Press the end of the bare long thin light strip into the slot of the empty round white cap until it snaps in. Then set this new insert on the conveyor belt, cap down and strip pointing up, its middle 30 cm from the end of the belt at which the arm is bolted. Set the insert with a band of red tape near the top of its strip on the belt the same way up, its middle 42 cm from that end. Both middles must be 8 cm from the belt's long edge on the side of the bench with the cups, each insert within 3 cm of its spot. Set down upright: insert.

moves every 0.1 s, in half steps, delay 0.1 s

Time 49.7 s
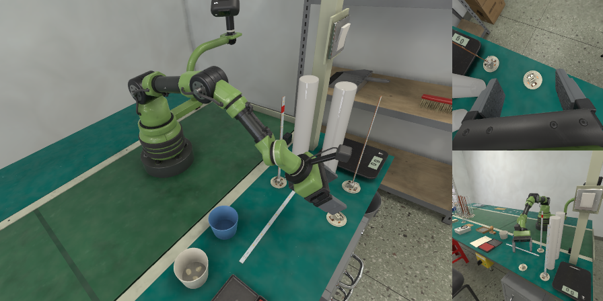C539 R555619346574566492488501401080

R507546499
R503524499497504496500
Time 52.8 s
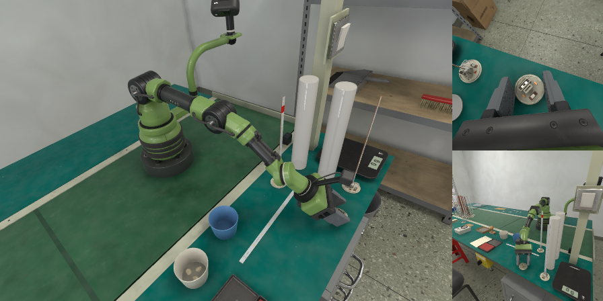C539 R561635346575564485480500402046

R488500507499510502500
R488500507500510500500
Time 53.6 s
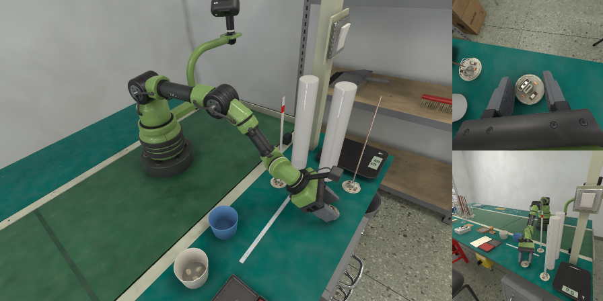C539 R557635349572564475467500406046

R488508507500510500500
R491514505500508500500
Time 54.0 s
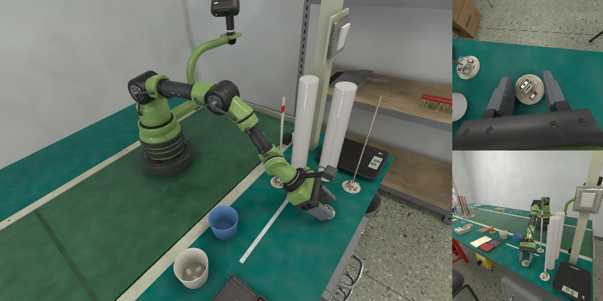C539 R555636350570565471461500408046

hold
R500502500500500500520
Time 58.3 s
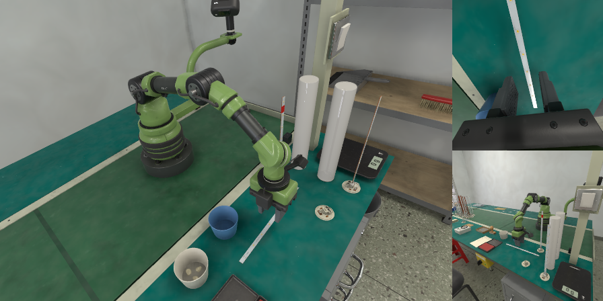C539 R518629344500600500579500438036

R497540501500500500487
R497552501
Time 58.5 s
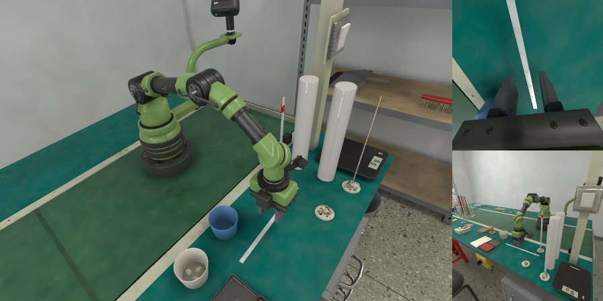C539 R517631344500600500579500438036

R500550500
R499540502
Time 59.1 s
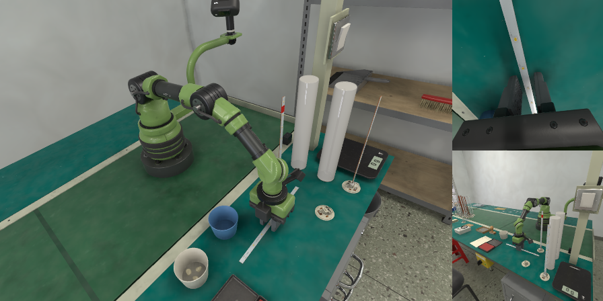C539 R517641345500600500578500438023

R500502500500500500478
hold
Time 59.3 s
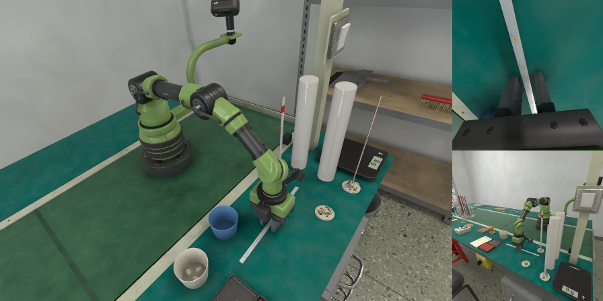C539 R517641345500600500578500438022

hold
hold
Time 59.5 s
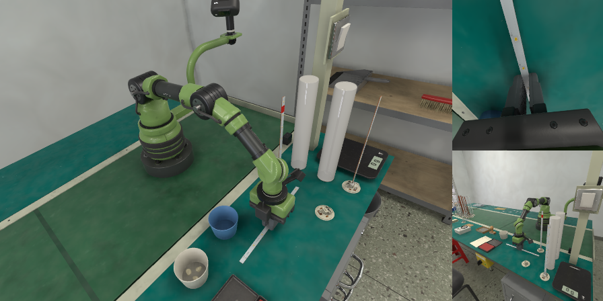C539 R517641345500600500578500438009

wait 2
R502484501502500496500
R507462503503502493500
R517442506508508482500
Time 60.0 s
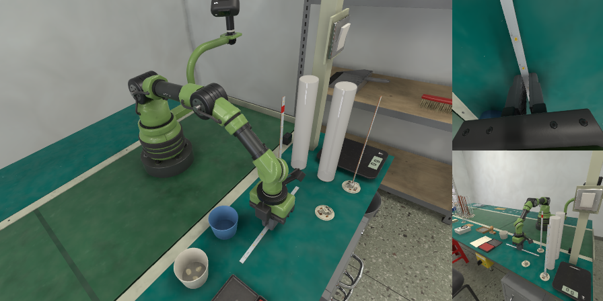C539 R517640345500600500578500438009

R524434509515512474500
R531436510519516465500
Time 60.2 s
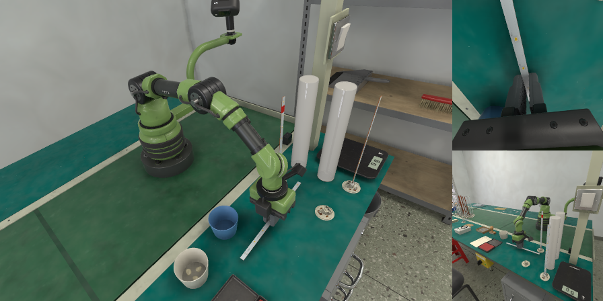C539 R518637345503600501578498437009

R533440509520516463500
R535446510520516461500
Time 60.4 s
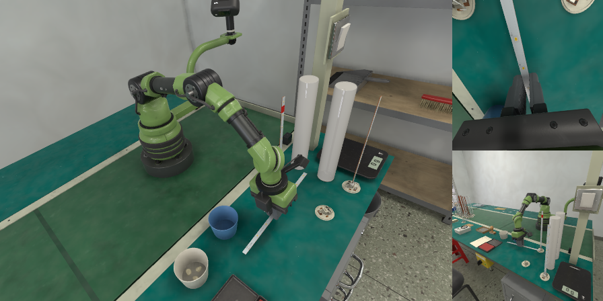C539 R520631346512599506575495434010

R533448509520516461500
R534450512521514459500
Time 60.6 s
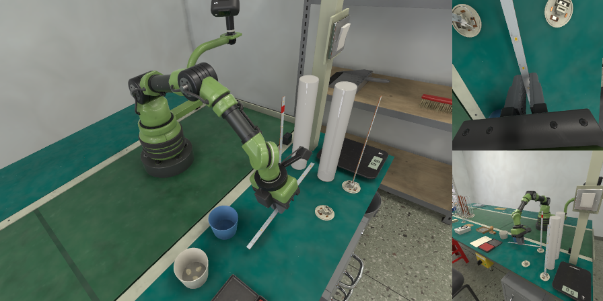C539 R524625347527596512569489429010

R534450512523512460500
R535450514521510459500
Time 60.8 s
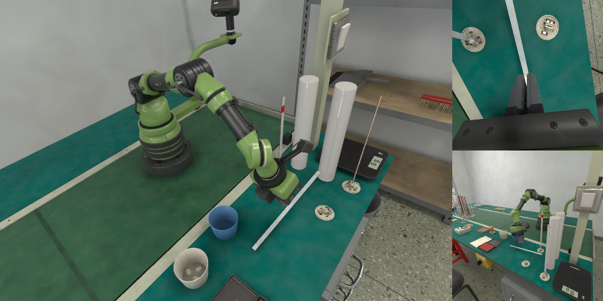C539 R527620348539591517564486425000

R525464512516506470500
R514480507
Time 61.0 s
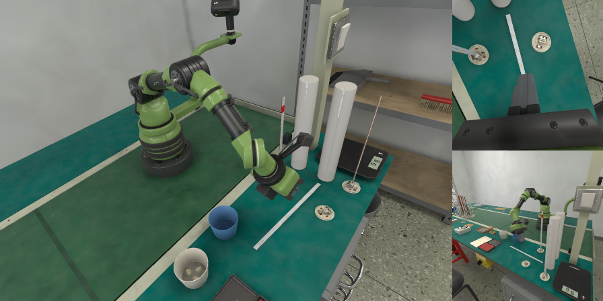C539 R530616349550584521560484422000

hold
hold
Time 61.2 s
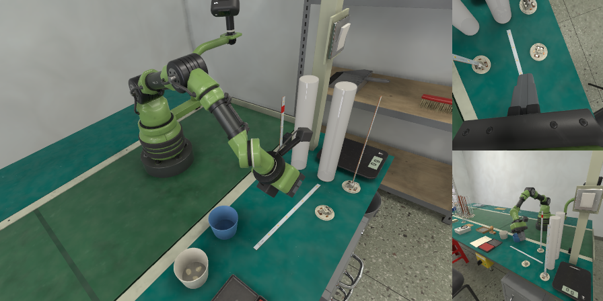C539 R532613350556580523558482421000

R500502500499500502500
R495512496494498513500
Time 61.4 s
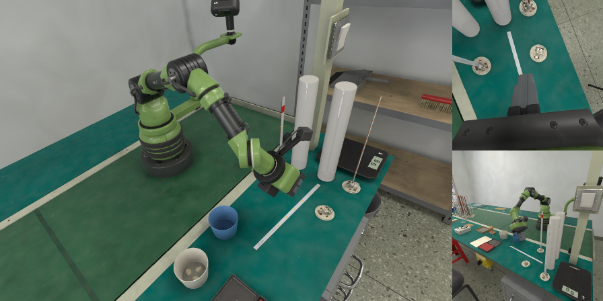C539 R532613350556579523558482420000

R489524490491496524510
R485534484486494535508
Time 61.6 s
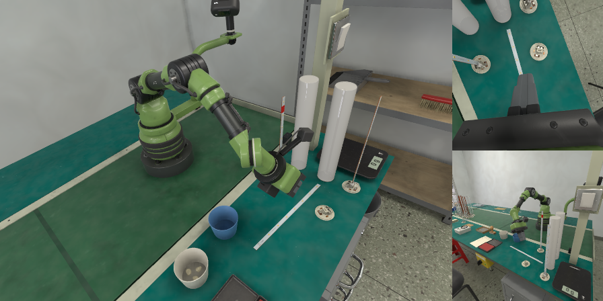C539 R532614350553582522559483421000

R483538483483494541513
R482540483480496542500
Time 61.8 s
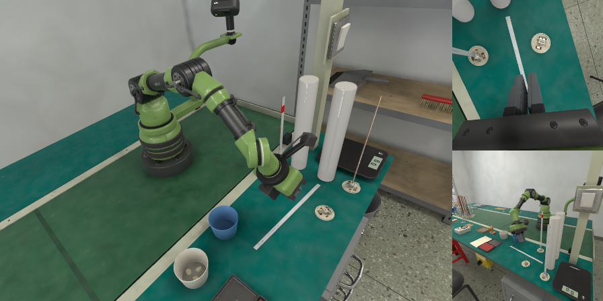C539 R531617349546586521562486423006

R481540484480496542514
R480540486480496542500
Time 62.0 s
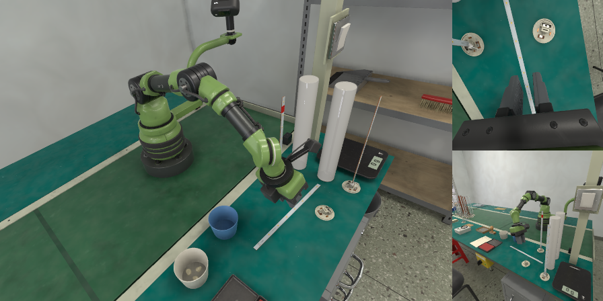C539 R529620347534593516565490424019

R479538488480496542504
R480534491480496537500
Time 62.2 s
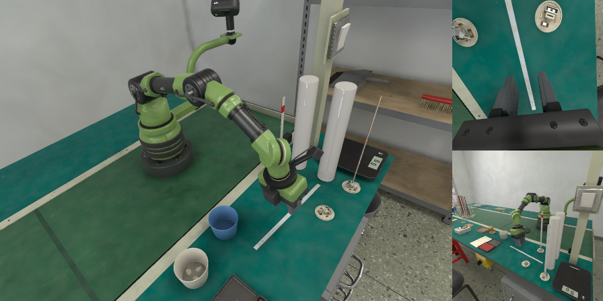C539 R527625346518598510567495426037

R482528492482496534500
R489518495488498521500
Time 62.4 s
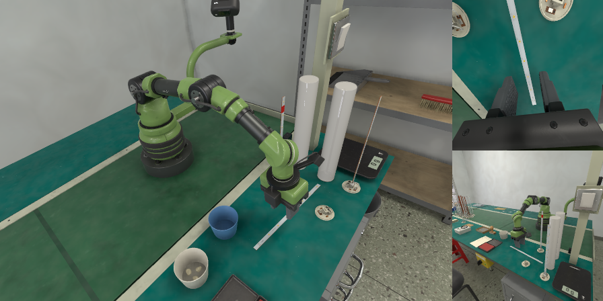C539 R525627345510599505568497427036

hold
hold
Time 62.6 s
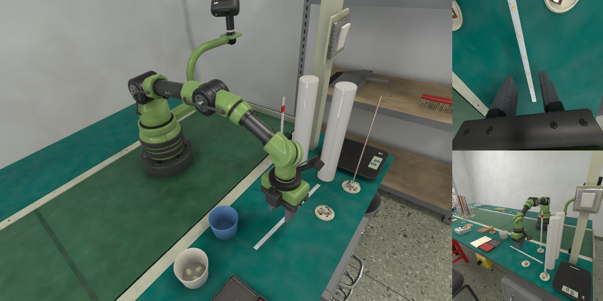C539 R524629344501600501569500427036

R500500500
hold
R500504500500500500492
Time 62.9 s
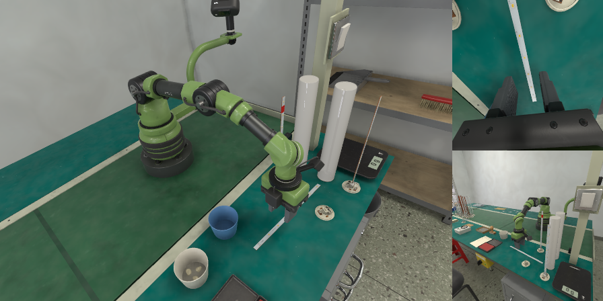C539 R524629344500600500569500427036

R500520500
R500540500499500502490
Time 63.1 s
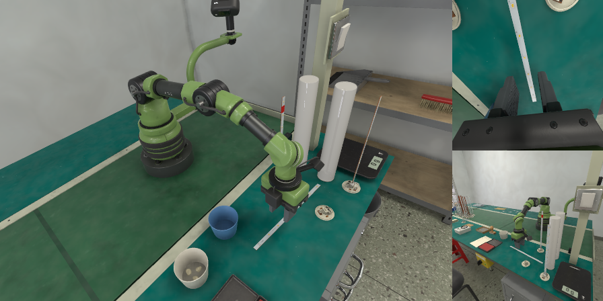C539 R524630344500600500569500427028

R500552500
R500552500
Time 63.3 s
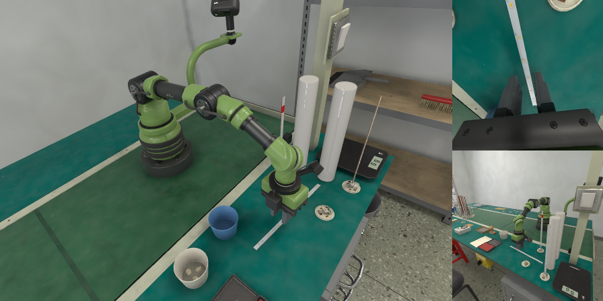C539 R524632344500600500569500427023

R498540499
R500530500
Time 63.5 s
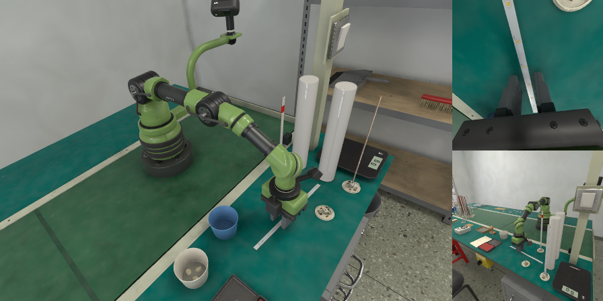C539 R524638344499600500569500427023

R500516500
R500508500
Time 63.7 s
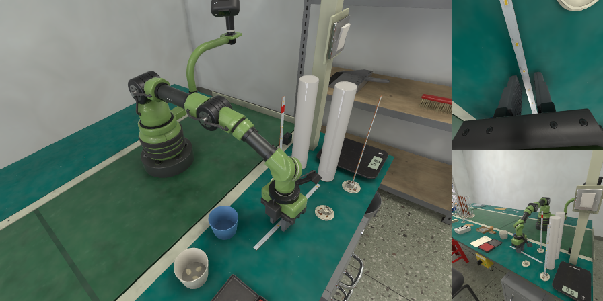C539 R524640344499600500569500427023

R500504500500498500478
hold
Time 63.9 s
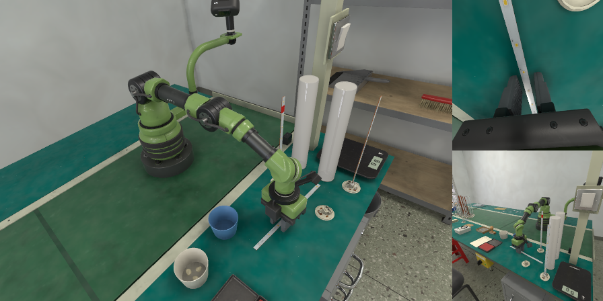C539 R524641344500600500569500427022

R500504500500500500500
hold
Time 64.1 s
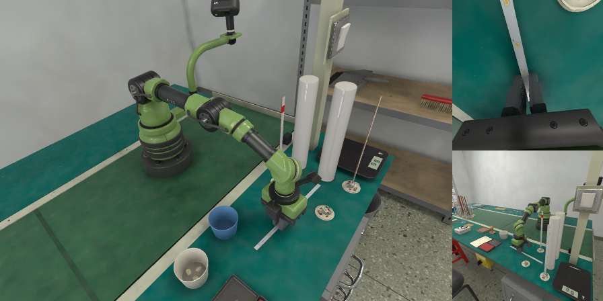C539 R524641344500600500569500428009

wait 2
R498484499504500497500
R495464496508498493500
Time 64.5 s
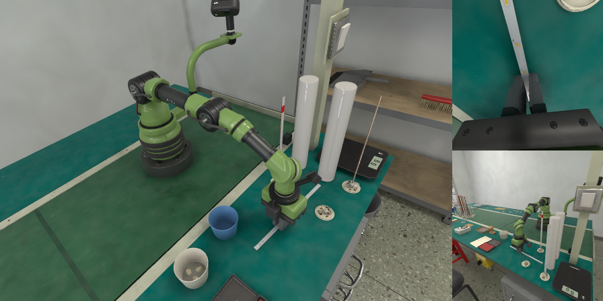C539 R524641344500600500569500428009

R491444491513496482500
R484438486519496474500
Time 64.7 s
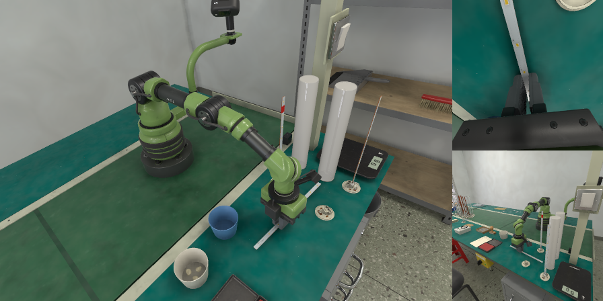C539 R524638344502600502569500428009

R483442485521498465500
R485448484522500462500
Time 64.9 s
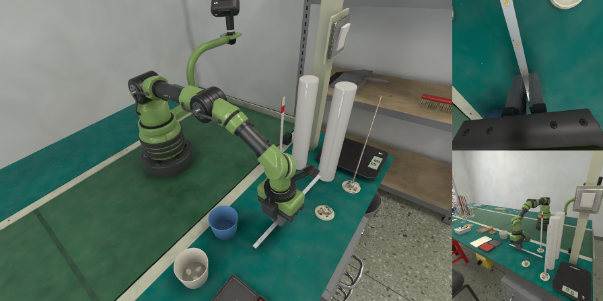C539 R523633343509599507570499429009

R492454489520504458500
R501456494520504457500
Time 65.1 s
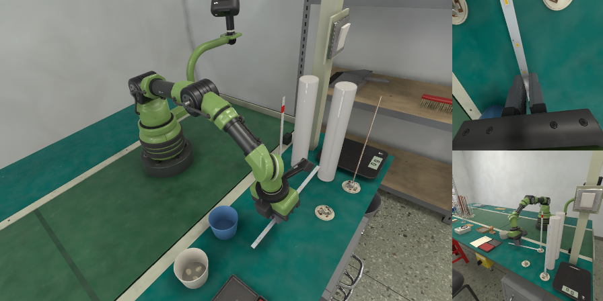C539 R521628341520597514570495429009

R513460501518506457500
R523462508520506458500
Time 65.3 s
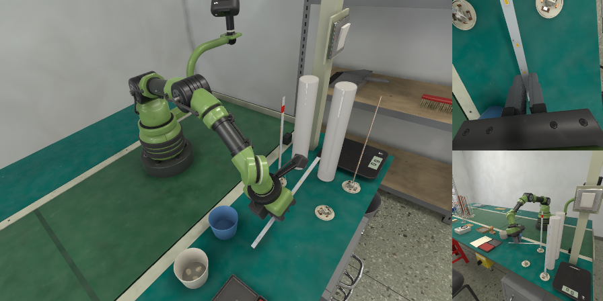C539 R521625341530594518569492428009

R535464519521506459500
R544466525522504457500
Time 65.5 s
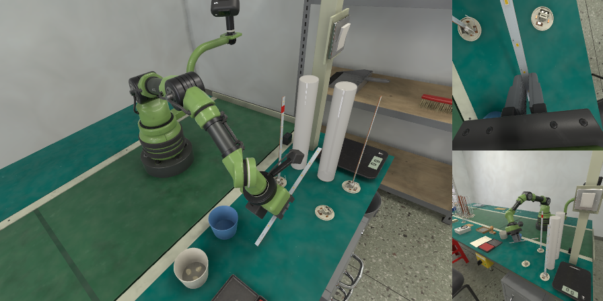C539 R523621341545586524565486425009

R551468528522504457500
R554470530520506458500
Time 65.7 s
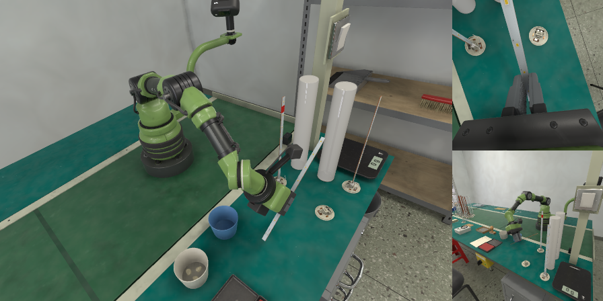C539 R526618343556578529562484423009

R559470530520510458500
R560472528520514458500
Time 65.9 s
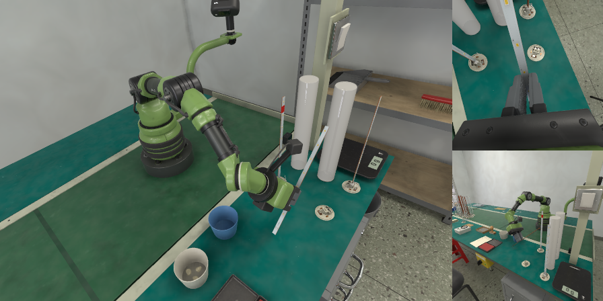C539 R531615346566568532559481421009

R561476526519516460500
R561480524519516460500
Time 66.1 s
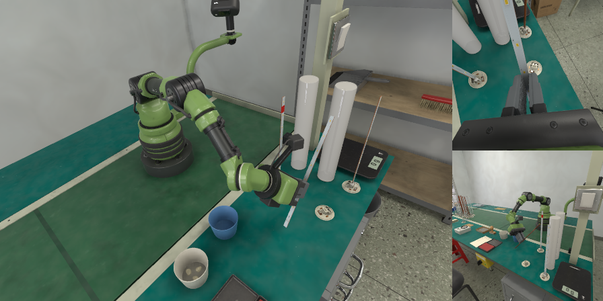C539 R536612349575557533553478418009

R564480523519516460500
R562484523519516460500
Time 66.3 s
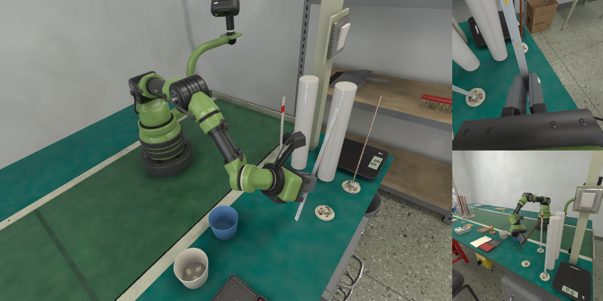C539 R542611351583546533546477414009

R558492518518516462500
R550502515517516464500
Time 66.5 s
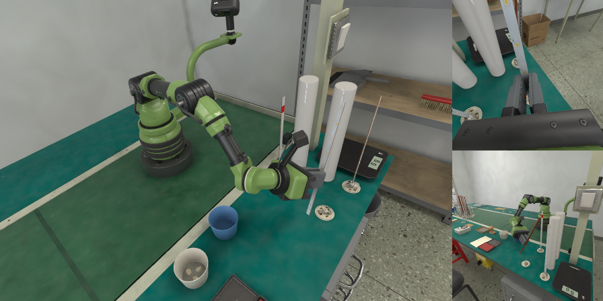C539 R548609353589534531539477411009

R535514510513512473500
R519522507508506484500
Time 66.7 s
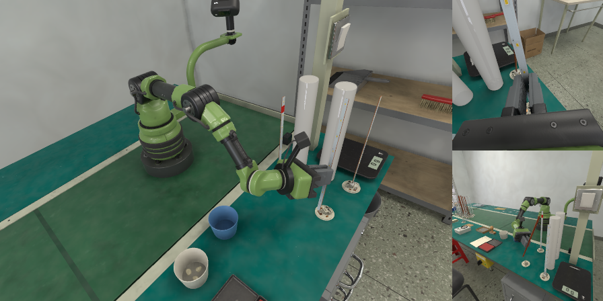C539 R552609355594522528533478408009

R507522503
R504518502
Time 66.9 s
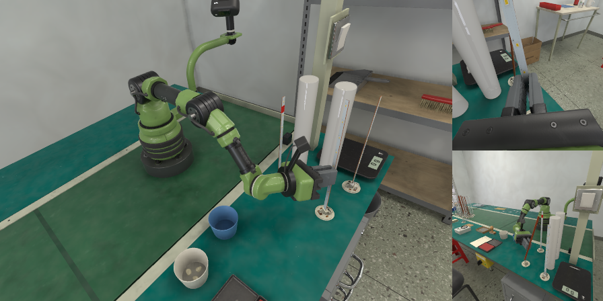C539 R555611355595515526529479407009

R502512501
R500510500
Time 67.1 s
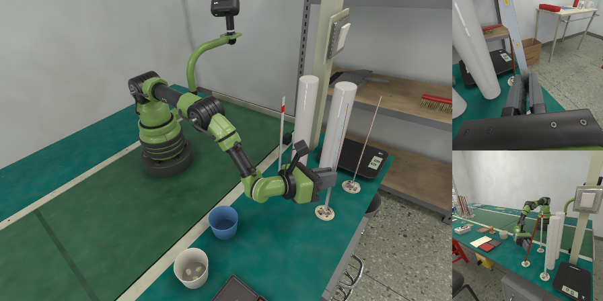C539 R555612356596514526529479406009

hold
hold
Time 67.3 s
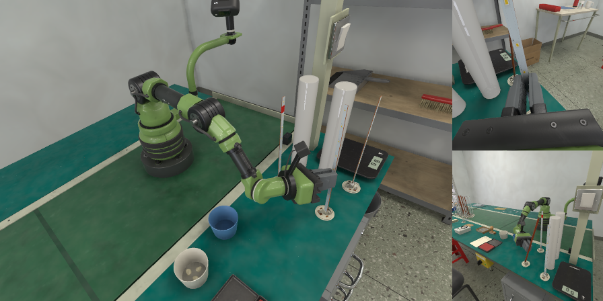C539 R555613356596514526529479406009

hold
R500504500
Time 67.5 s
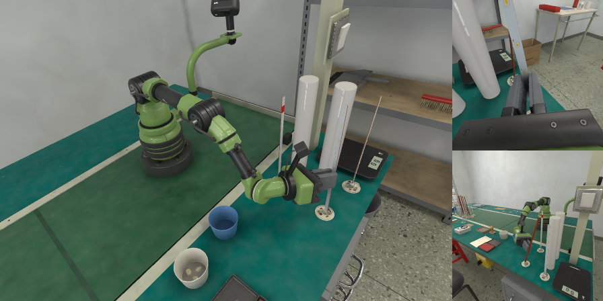C539 R555613355596513526528479406009

R502504501
R504502502
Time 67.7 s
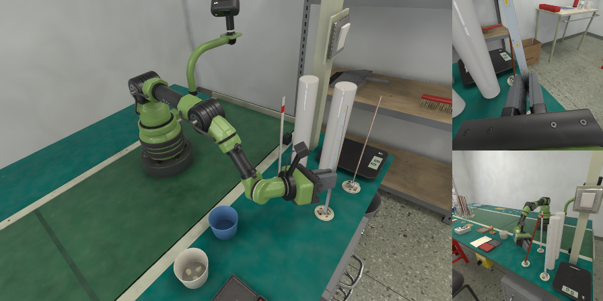C539 R555613355596514526528479406009

hold
R505502503
